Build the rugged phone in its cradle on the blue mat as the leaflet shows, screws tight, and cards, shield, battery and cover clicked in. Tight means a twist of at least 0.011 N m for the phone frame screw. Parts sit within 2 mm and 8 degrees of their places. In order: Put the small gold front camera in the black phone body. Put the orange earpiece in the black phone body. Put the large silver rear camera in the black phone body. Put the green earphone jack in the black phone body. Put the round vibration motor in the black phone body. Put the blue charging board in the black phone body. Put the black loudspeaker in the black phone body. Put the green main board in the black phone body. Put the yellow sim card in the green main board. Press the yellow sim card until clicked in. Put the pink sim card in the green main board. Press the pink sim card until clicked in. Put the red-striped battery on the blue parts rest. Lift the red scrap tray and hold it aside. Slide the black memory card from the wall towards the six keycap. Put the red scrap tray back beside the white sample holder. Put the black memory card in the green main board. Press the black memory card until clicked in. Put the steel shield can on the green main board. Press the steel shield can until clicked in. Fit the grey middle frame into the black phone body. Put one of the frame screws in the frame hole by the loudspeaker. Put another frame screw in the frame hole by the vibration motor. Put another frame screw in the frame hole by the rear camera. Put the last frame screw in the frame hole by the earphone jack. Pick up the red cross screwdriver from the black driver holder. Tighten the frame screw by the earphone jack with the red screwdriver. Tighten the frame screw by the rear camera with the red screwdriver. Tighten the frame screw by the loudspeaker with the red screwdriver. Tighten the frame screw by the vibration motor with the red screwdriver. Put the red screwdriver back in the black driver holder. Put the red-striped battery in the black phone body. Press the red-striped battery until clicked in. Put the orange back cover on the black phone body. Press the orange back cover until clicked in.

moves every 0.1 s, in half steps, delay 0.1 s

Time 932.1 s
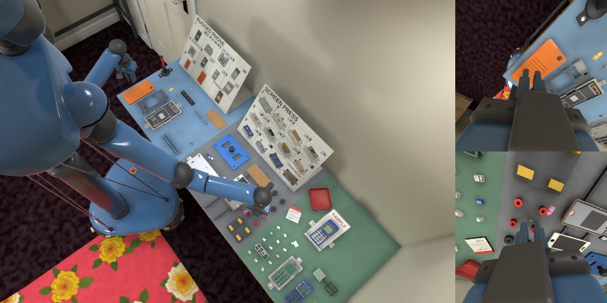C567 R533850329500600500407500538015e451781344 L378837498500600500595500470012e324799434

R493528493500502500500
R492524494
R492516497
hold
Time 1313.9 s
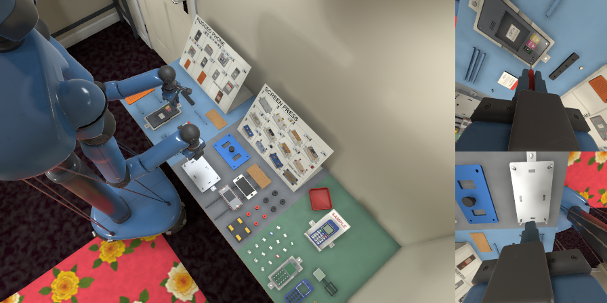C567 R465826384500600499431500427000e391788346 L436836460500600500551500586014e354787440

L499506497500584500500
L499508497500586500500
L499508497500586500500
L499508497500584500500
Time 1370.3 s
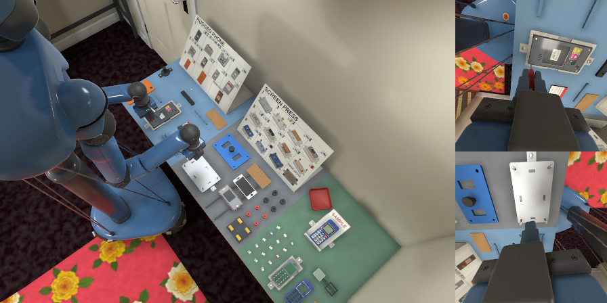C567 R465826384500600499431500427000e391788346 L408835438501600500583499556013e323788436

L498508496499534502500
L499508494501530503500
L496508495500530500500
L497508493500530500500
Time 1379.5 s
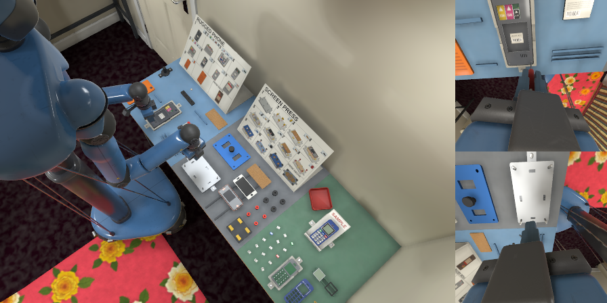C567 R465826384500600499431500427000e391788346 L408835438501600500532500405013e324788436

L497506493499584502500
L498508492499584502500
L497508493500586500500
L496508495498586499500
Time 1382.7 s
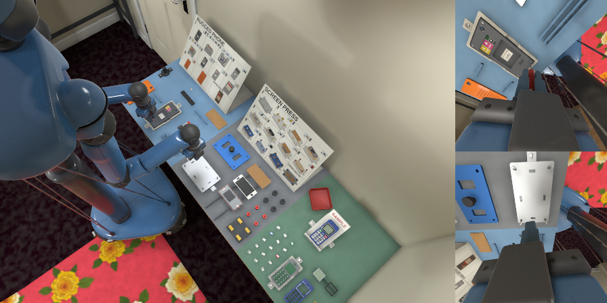C567 R466826384500600499431500427000e391788346 L409835438500600500473500404013e324788436

L498502496500386500500
L498502496500388500500
L497502498500388500500
L497502498500388500500
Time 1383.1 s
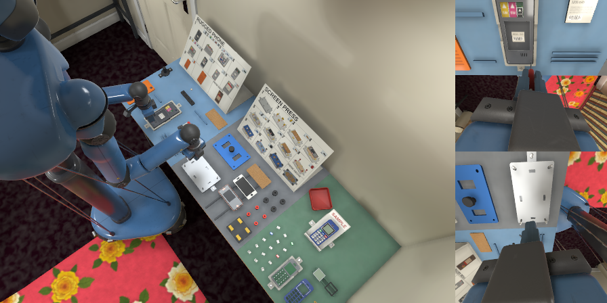C567 R466826384500600499431500427000e391788346 L409835438500600500555500417013e324788436

L497502498500388500500
L498502496500388500500
L498504496500386500500
L496504495500386500500
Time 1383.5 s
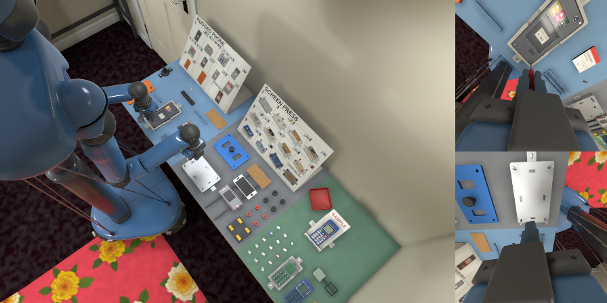C567 R466826384500600499431500427000e391788346 L408835438500600500599500487013e324788436

L496502495500388500500
L496502495500388500500
L496502495500388500500
L498502496502396501500
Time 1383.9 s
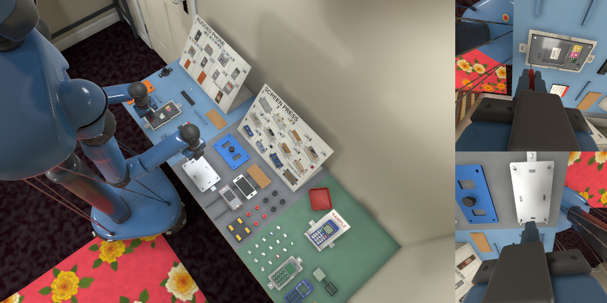C567 R466826384500600499431500427000e391788346 L408835438500600500574500568013e324788436

L498504496502434501500
L498506496
L496508495
L494508494
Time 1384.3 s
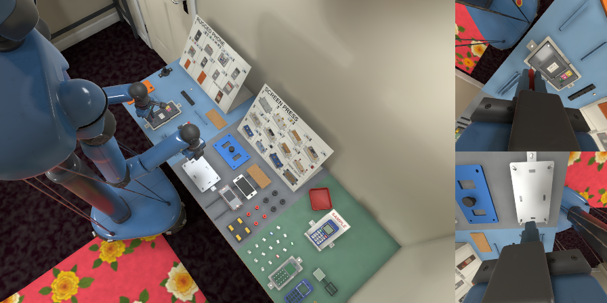C567 R466826384500600499431500427000e391788346 L408835438500600500532500595013e324788436

hold
hold
L496510495
hold
L496508495499506502500
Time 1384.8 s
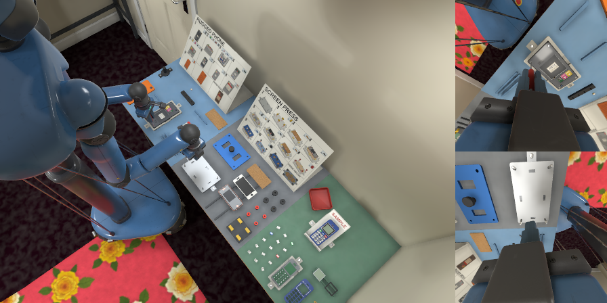C567 R465826384500600499431500427000e391788346 L408835438500600501532499595013e324788436

L494508494500536500500
L496508495500568500500
L498508496499582502500
L497508498499584502500
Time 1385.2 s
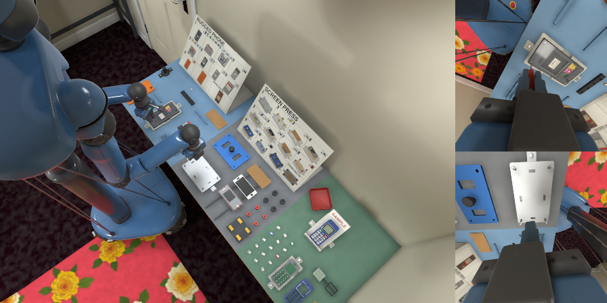C567 R465826384500600499431500427000e391788346 L408835438501600501555499583013e323788436

L498508496499584502500
L498508496499584502500
L496508495499586502500
L494508494500586500500
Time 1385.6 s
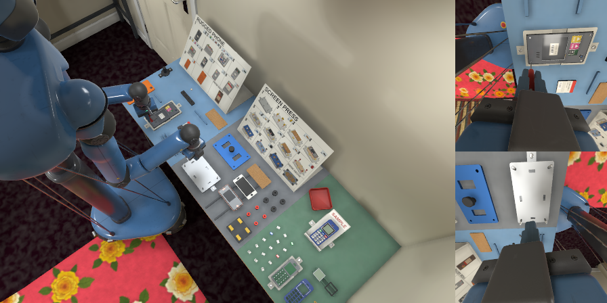C567 R465826384500600499431500427000e391788346 L408835438500600500594500535013e324788436

L494508494500586500500
L494508494499586502500
L496508495498584503500
L496508495498584503500
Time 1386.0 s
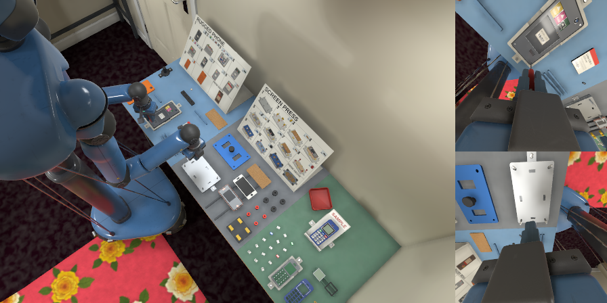C567 R466826384500600499431500427000e391788346 L408835438501600501596499472013e323788436

L494508494499586502500
L494508491502586501500
L497508493501584503500
L496506495499584502500
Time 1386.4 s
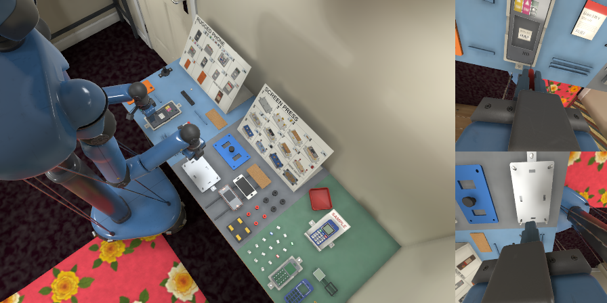C567 R466826384500600499431499427000e391788346 L408835438501600500560500420013e323788436

L496506495499584502500
L496508495499586502500
L496508495499586502500
L494508494500584500500
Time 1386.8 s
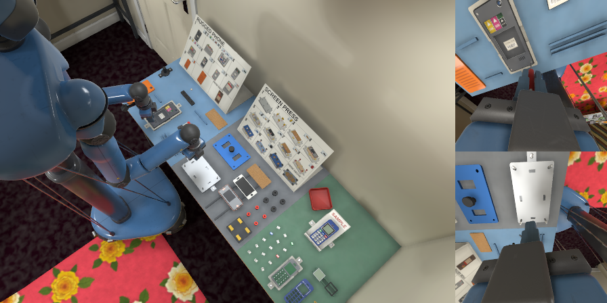C567 R466826384500600499431500427000e391788346 L409835438500600500501500400013e324788436

L493508496500586500500
L493508496499586502500
L494508494501584503500
L494508494501584503500
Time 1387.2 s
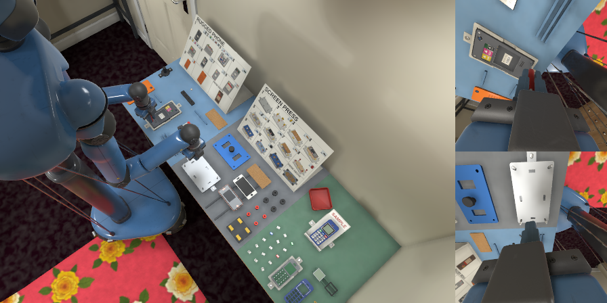C567 R466826384500600499431500427000e391788346 L409835438501600500441500419013e324788436

L493508493499586502500
L493508493499586502500
L494508494499584502500
L493508496499584502500
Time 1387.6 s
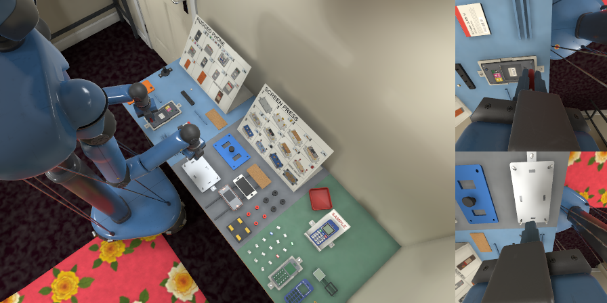C567 R466826384500600499431499427000e391788346 L408835438501600500404501470013e324788436

L493508496499586502500
L494508494501584503500
L494508494501584503500
L493510496499584502500
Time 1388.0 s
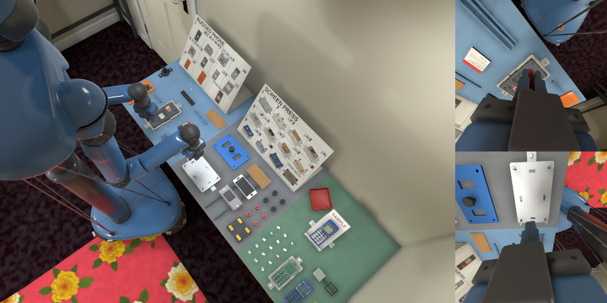C567 R466826384500600499431500427000e391788346 L408835438501600501405500533013e324788436

L493510496499566502500
L493508496499532502500
hold
hold
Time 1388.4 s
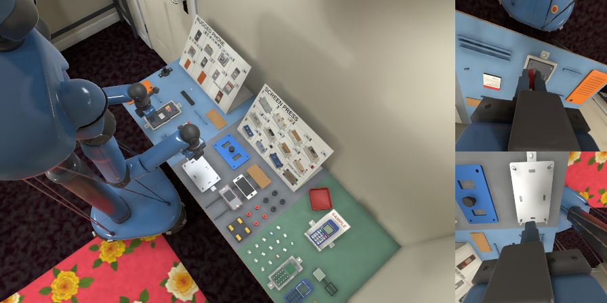C567 R465826384500600499431500427000e391788346 L408835438501600501429500571013e323788436

L498498499
L498498496499494502500
L499500494499454502500
L497504493502410501500
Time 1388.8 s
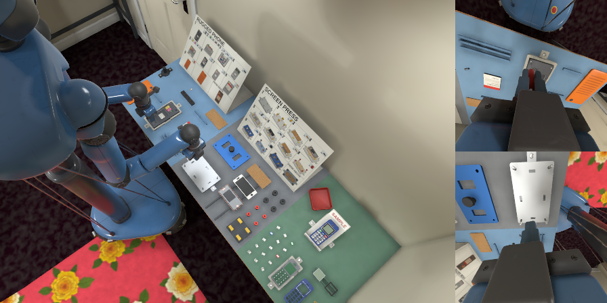C567 R466826384500600499431499427000e391788346 L408835438500600500428500569013e324788436

L499502494502390501500
L498502496500388500500
L499502497500388500500
L499502497500388500500
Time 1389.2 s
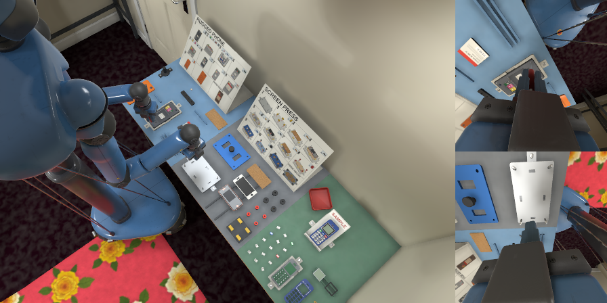C567 R466826384500600499431500427000e391788346 L408835438500600500400500500013e324788436

L498502496500388500500
L498502496500388500500
L499502494502388501500
L498504496502386501500
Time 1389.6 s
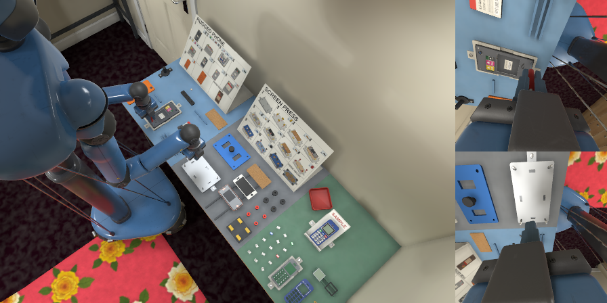C567 R466826384500600499431500427000e391788346 L409835438500600499435499424013e324788436

L497504498500386500500
L499502497500386500500
L499502497500388500500
L497502498500388500500
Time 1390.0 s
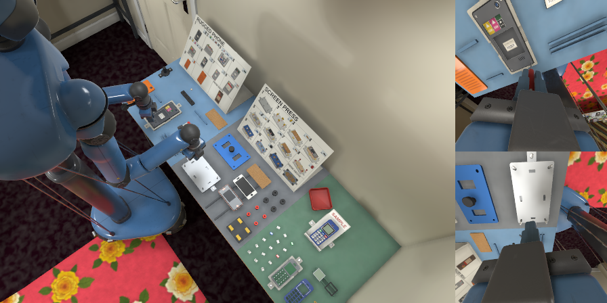C567 R466826384500600499431500427000e391788346 L409835438500600499516499401013e325788436

L497502498500386500500
L497502498500388500500
L496502495502388501500
L496502495502386501500
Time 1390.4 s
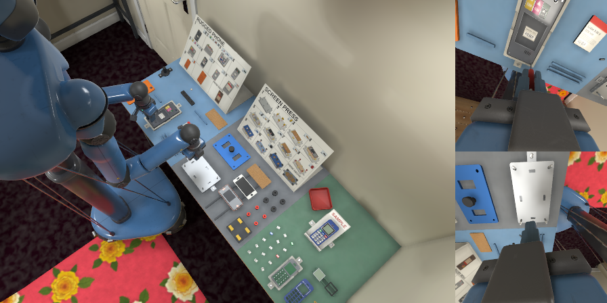C567 R466826384500600499431500427000e391788346 L409835439500600499585499448013e324788436

L496502495501386498500
L496504495501388498500
L496504495500388500500
L498502496500394500500
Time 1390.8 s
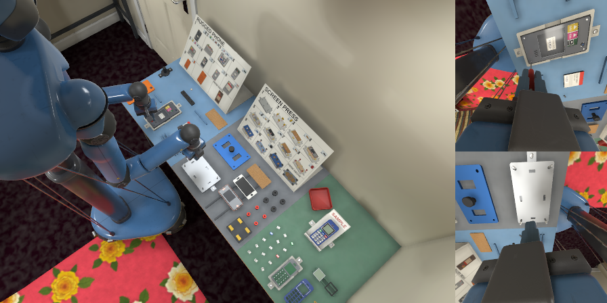C567 R466826384500600499431500427000e391788346 L408835438500600500595500532013e324788436

L498504496500434500500
L498506496
L495508497
L495508497500500500500
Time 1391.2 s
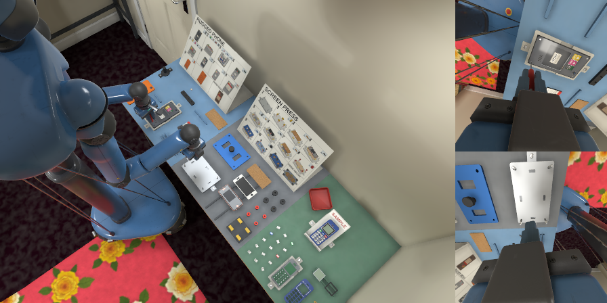C567 R466826384500600499431500427000e391788346 L408835438500600500568500574013e324788436

hold
hold
L494508494502520501500
L496508495502552501500
